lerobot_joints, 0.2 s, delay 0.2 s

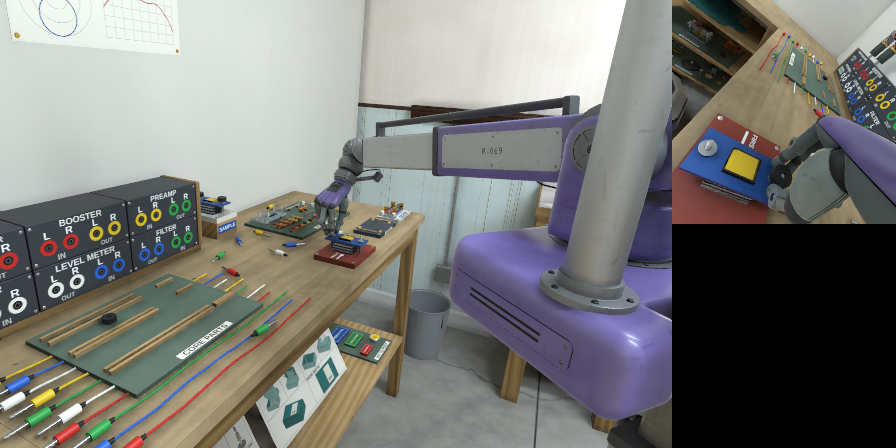R joints -3 80 283 33 -97 -117, 732 128 66, 0 0 -100, -49 87 0, 18, tips 15 32 122, 24 64 123, 6 66 122, -8 31 76, -18 32 68. Torso joints 701. Base. Camera -312 568 466, 87 -37 -32, -38 -92 5
{"j1.pos": -2.9, "j2.pos": 79.9, "j3.pos": 282.8, "j4.pos": 32.7, "j5.pos": -97.3, "j6.pos": -117.4, "grip.pos": 20, "thumb_x.pos": 15.0, "thumb_y.pos": 31.9, "thumb_z.pos": 121.5, "index_x.pos": 24.2, "index_y.pos": 64.4, "index_z.pos": 123.1, "middle_x.pos": 6.2, "middle_y.pos": 66.0, "middle_z.pos": 122.4, "ring_x.pos": -8.3, "ring_y.pos": 30.8, "ring_z.pos": 76.4, "little_x.pos": -17.6, "little_y.pos": 31.5, "little_z.pos": 68.1, "t1.pos": 701.2, "forward.pos": 0.0, "left.pos": 0.0, "turn_left.pos": 0.0}

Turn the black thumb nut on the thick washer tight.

{"j1.pos": -1.9, "j2.pos": 78.3, "j3.pos": 182.6, "j4.pos": 36.4, "j5.pos": -65.0, "j6.pos": -75.9, "grip.pos": 3, "thumb_x.pos": 17.0, "thumb_y.pos": 46.3, "thumb_z.pos": 116.6, "index_x.pos": 22.2, "index_y.pos": 53.8, "index_z.pos": 121.1, "middle_x.pos": 6.2, "middle_y.pos": 58.7, "middle_z.pos": 120.4, "ring_x.pos": -8.3, "ring_y.pos": 29.6, "ring_z.pos": 71.2, "little_x.pos": -15.8, "little_y.pos": 30.5, "little_z.pos": 61.4, "t1.pos": 701.2, "forward.pos": 0.1, "left.pos": 0.1, "turn_left.pos": 0.0}
